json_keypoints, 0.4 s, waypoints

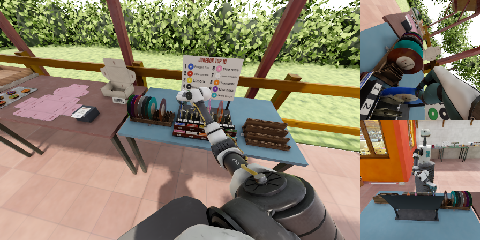R 643 -414 175, 45 -23 -86, 76 61 23, 0, tips 14 41 124, 17 51 125, 6 45 62, -10 43 56, -22 42 51. Base. Head -32 43. Camera 78 -48 680, 60 -38 -70, -52 -85 1
{"arm": {"points": [589.0, -386.1, 278.8, 635.0, -419.9, 172.8, 650.1, -407.6, 177.3], "thumb": [14.4, 40.8, 123.9], "index": [16.9, 50.8, 125.5], "middle": [6.4, 44.8, 62.3], "ring": [-10.0, 43.4, 55.7], "little": [-21.7, 41.5, 51.3]}, "base": [0.0, 0.0, 0.000], "head": [-0.550, 0.751]}

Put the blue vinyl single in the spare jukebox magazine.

{"arm": {"points": [588.3, -386.4, 277.2, 634.4, -420.4, 171.3, 649.5, -408.1, 175.9], "thumb": [23.7, 68.8, 109.9], "index": [22.2, 23.1, 110.8], "ring": [-10.3, 42.9, 55.8], "little": [-21.1, 40.8, 51.4]}, "base": [0.1, 0.1, 0.000]}
